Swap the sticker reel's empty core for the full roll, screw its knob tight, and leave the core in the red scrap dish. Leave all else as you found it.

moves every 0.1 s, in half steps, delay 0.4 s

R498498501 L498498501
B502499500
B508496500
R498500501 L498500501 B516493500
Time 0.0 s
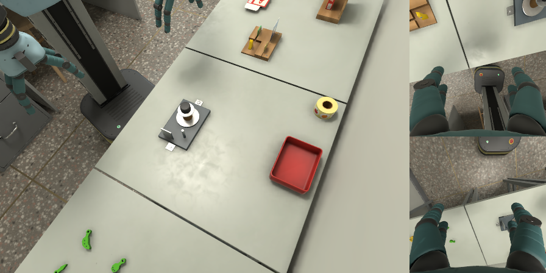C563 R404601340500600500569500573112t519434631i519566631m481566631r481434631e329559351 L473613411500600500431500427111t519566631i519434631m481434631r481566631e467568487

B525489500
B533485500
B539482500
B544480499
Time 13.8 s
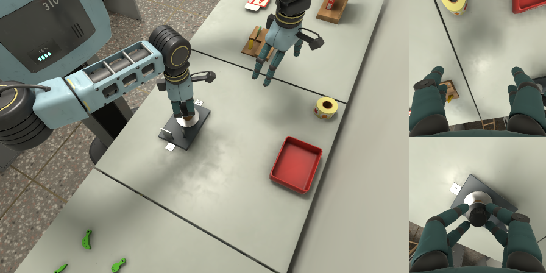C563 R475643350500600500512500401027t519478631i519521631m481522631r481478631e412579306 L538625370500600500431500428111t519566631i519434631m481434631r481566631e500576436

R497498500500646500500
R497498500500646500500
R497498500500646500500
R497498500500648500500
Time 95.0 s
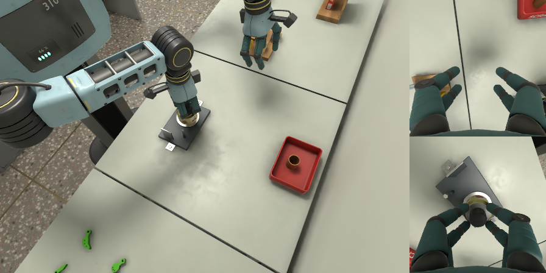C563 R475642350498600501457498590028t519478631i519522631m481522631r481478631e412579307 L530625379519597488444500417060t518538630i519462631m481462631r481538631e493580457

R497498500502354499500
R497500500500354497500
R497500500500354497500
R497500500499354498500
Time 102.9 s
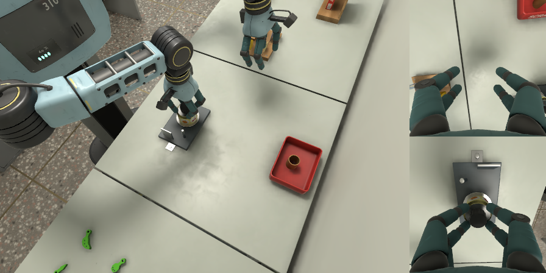C563 R475643350498600499407498538027t518478631i519522631m481521631r481478631e412580307 L530625379519597488444500417060t518538630i519462631m481462631r481538631e493580457

hold
R497500500500480500500
hold
Rm500501500
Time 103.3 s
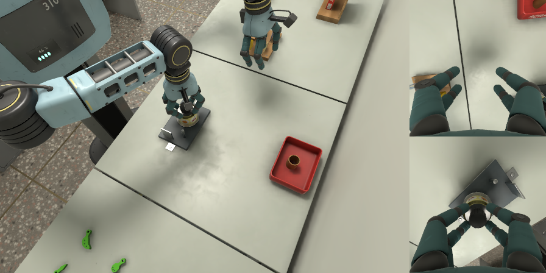C563 R475643350499600498406498467027t518478631i519522631m481521631r481478631e412580307 L530625379519597488444500417060t518538630i519462631m481462631r481538631e493580457

hold
Rt500506500i500495500
hold
R496500501500508500500t500503500i500495500
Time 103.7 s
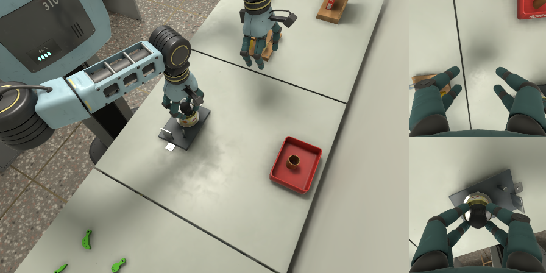C563 R475643350500600498422499437027t518478631i519522631m481521631r481478631e412580307 L530625379519597488444500417060t518538630i519462631m481462631r481538631e493580457

R494500500500518500500t500500499i500494500
R494500500500536500500
R497500500500556500500t500508498i500491497m500492498r500509498
R497500500500584500500t500509498i500491497
R497500503500612500500i500493497r500509497
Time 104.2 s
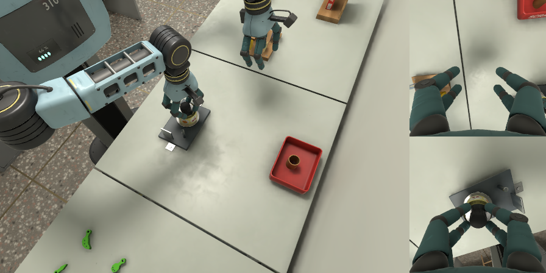C563 R475643350500600498422499438022t518481632i519519631m481522631r481478631e412580307 L530625379519597488444500417060t518538630i519462631m481462631r481538631e493580457

R496502501500632500500i500492497m500494499r500507498
R496502501500642500500t500507498i500490496m500493498r500508498
R496502501500646500500t500508497i500489495m500491497r500509497
R498502501500648500500t500509497i500487495m500490497r500510497
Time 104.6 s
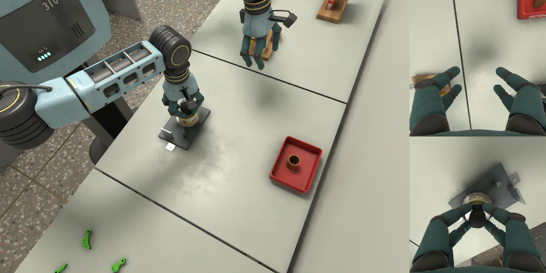C563 R475643350500600498408499462017t518483631i519516631m481518630r481482631e412580307 L530625379519597488444500417060t518538630i519462631m481462631r481538631e493580457

R498502501501636502500t500510496i500486494m500489496r500512496
R498502501501612502500t500511496i500485493m500487495r500513495
R498502501501584502500i500483493m500486495r500514495
R498500501500560500500t500512495i500482492m500485494r500515494
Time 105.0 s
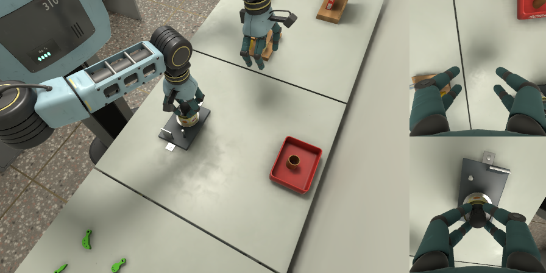C563 R475643350499600499407499537017t519483631i519516631m481518630r481482630e412580307 L530625379519597488444500417060t518538630i519462631m481462631r481538631e493580457

R498500501500542500500t500513494i500481491m500483493r500516493
R498500501500530500500t500514495i500480491m500482493r500518493
R498500501500522500500t500515494i500478490m500481492r500519492
R498500501500520500500i500477489m500480491r500520491
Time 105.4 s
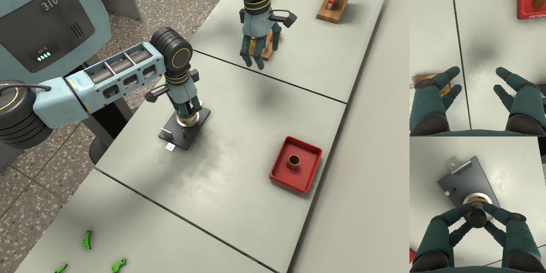C563 R474643350498600501450498587017t519483631i519516631m481518630r481483630e412580307 L530625379519597488444500417060t518538630i519462631m481462631r481538631e493580457

R498500501500518500500t500516493i500476488m500478490r500521490
R498500501500518500500t500517493i500475488m500477490r500522490
R498500501500516500500t500518492i500474487m500476489r500524489
R500500500500516500500t500519492i500473486m500475488r500525488
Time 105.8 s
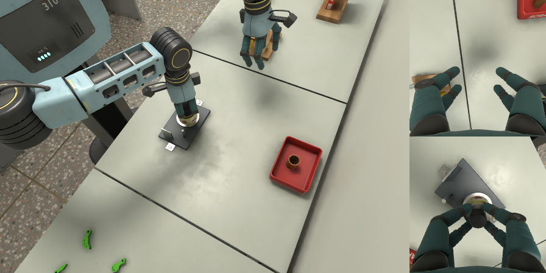C563 R474643350498600501467499595017t519483631i519516631m481518630r481483630e412579307 L530625379519597488444500417060t518538630i519462631m481462631r481538631e493580457

R500500500501518502500t500520491i500472485m500474487r500526487
R500500500501518502500i500471484m500473487r500527487
R498500501500518500500t500521490i500469483m500472486r500528486
R498500501500518500500t500522490i500468482m500471485r500529485
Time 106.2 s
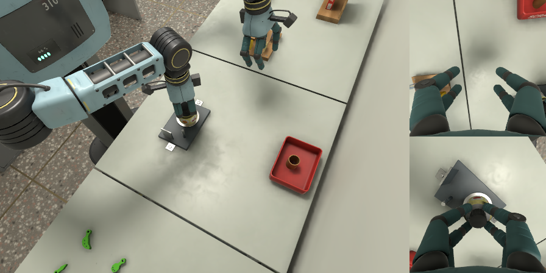C563 R474643350498600501477499597017t519483631i519516631m481518630r481483630e412579307 L530625379519597488444500417060t518538630i519462631m481462631r481538631e493580457

R500500500500516500500t500523489i500467481m500470484r500530484
R500500500500514500500t500523488i500466480m500469483r500531483
R500500500500510500500t500524488i500465479m500468482r500532482
R500500500500508500500t500525487i500465478m500467481r500533481
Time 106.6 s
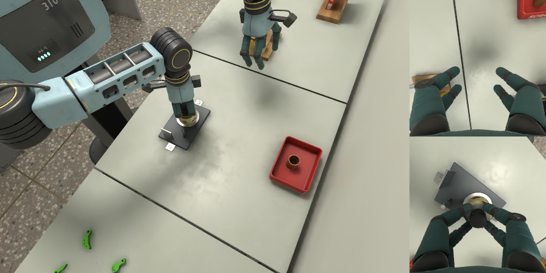C563 R474643350498600501486498599017t519483631i519516631m481518630r481483630e412579307 L530625379519597488444500417060t518538630i519462631m481462631r481538631e493580457

R500500500501508502500i500464477m500466480r500534480
R500500500500508500500t500526486i500463476m500465479r500535479
R500500500500508500500t500527486i500462475m500464478r500536478
R500500500500508500500t500527485i500461474m500463477r500537477
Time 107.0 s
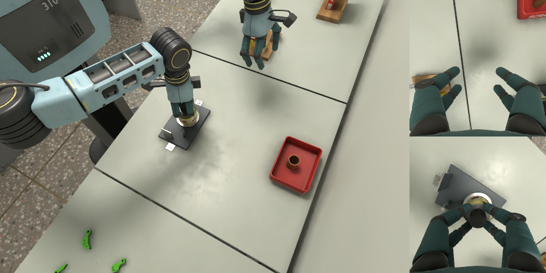C563 R474643350499600501492499600017t519483631i519516631m481518630r481483630e412579306 L529625379519597488444500417060t518538630i519462631m481462631r481538631e493580457

R500500500500508500500t500528484i500460473m500462476r500537476
R500500500500508500500t500529484i500459472m500461475r500538475
R500500500500508500500t500529483i500459471m500460474r500539474
R500500500501508502500t500530483i500458470m500460473r500540473
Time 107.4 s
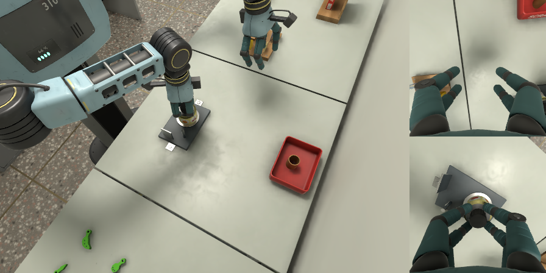C563 R474643350499600501496499600017t519483631i519516631m481518630r481483630e412579306 L530625379519597488444500417060t518538630i519462631m481462631r481538631e493580457

R500500500501510502500t500531482i500457468m500459472r500541472
R500500500500514500500t500531481i500456467m500458470r500541470
R497500500500500500500
hold
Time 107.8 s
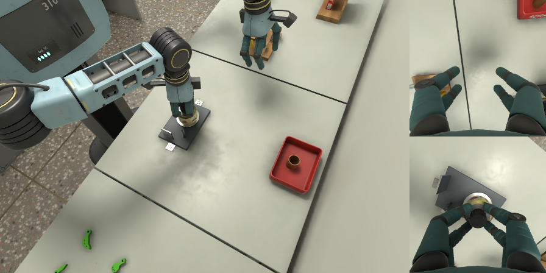C563 R474643350499600501498499600017t519483631i519516631m481518630r481483630e412579306 L530625379519597488444500417060t518538630i519462631m481462631r481538631e493580457

hold
R497500500500502500500
hold
Rt500530482i500457468m500459472r500540472
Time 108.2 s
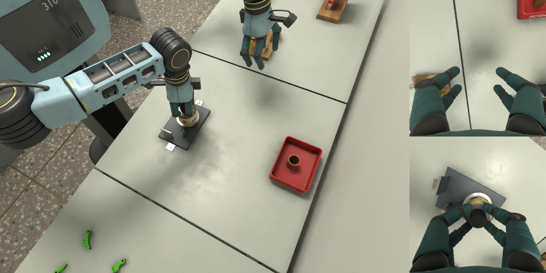C563 R474643350499600501500499600017t519483631i519516631m481518630r481483630e412579306 L530625379519597488444500417060t518538630i519462631m481462631r481538631e493580457

Rt500517492i500472484m500473486r500526486
Rt500493499i500502498m500501499r500498499
R497498500t500479501i500520500m500519501r500480501
Rt499476501i500524500m500522501r500477501
Rt500483501m500521501r500477501
Rt500495500i500510500m500509500r500490500
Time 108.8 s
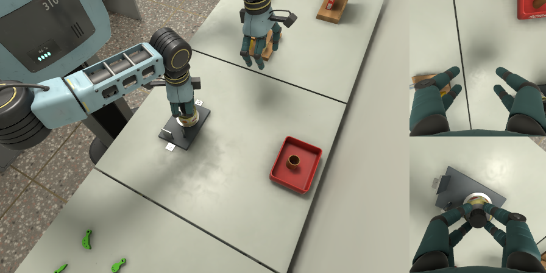C563 R474643350499600502499498600017t519483630i519516631m481518630r481483630e412579306 L530625379519597488444500417060t518538630i519462631m481462631r481538631e493580457

Ri500503500m500502500r500498500
hold
hold
R497494500
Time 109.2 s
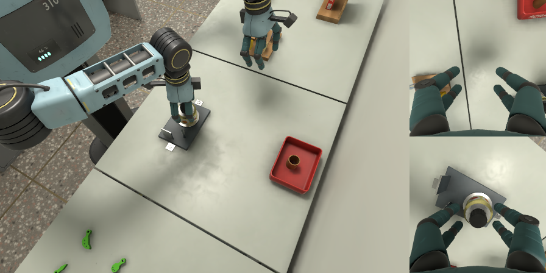C563 R474643350498600502499498600057t519462631i519536631m481536631r481464631e412579306 L530625379519597488444500417060t518538630i519462631m481462631r481538631e493580457

R497478500
R497456500
R495430497
R484412490
R458406473
R429410456
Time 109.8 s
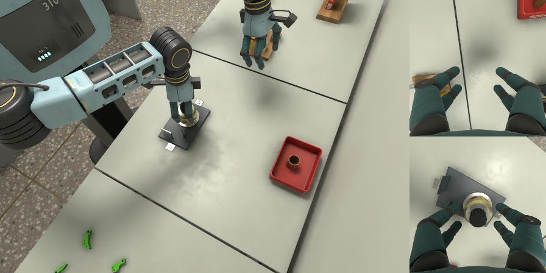C563 R474642350498600502499498600060t519462631i519539631m481538631r481461631e412578306 L530625379519597488444500417060t518538630i519462631m481462631r481538631e493580457

R406424439
R394440431
R397454434
R408464440
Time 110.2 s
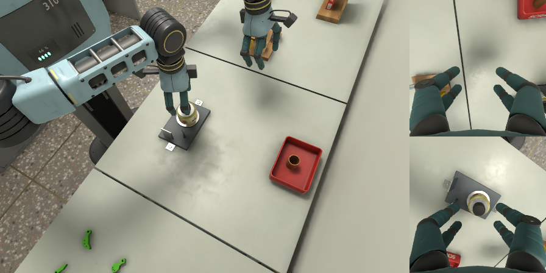C563 R472630348499600502499498600060t519462631i519539631m481538631r481461631e410572304 L530625379519597488444500417060t518538630i519462631m481462631r481538631e493580457

R428472454
R447480467
R467488481
hold
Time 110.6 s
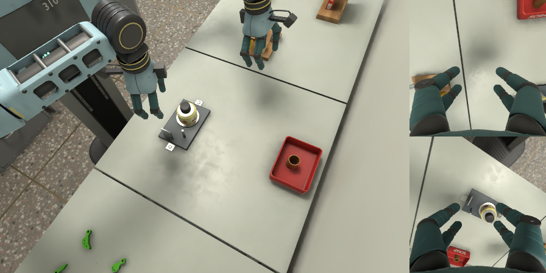C563 R459619339500600502499498600060t519462631i519539631m481538631r481461631e397566289 L530625379519597488444500417060t518538630i519462631m481462631r481538631e493580457

hold
hold
hold
hold
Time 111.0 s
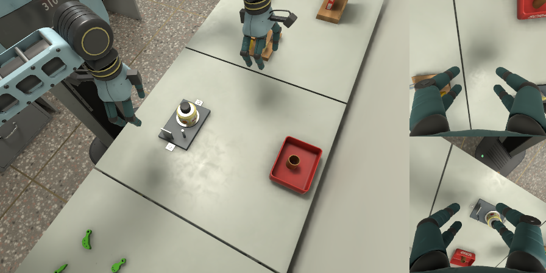C563 R447615332499600502499498600060t519462631i519539631m481538631r481461631e388565283 L530625379519597488444500417060t518538630i519462631m481462631r481538631e492580457

hold
hold
hold
hold
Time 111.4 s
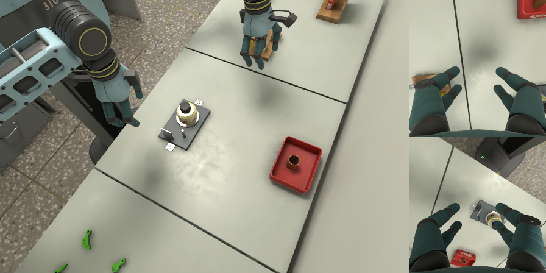C563 R447614332499600501499498600060t519462631i519539631m481538631r481461631e388565283 L530625379519597488444500417060t518538630i519462631m481462631r481538631e493580457

hold
hold
hold
hold
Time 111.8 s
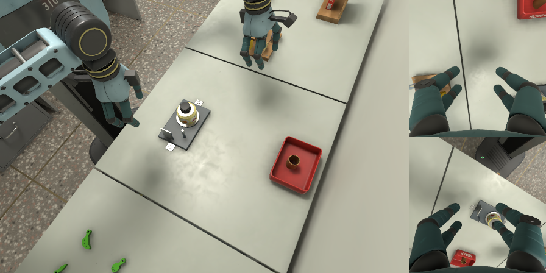C563 R446614331498600501499498600060t519462631i519539631m481538631r481461631e388565283 L530625379519597488444500417060t518538630i519462631m481462631r481538631e493580457

done
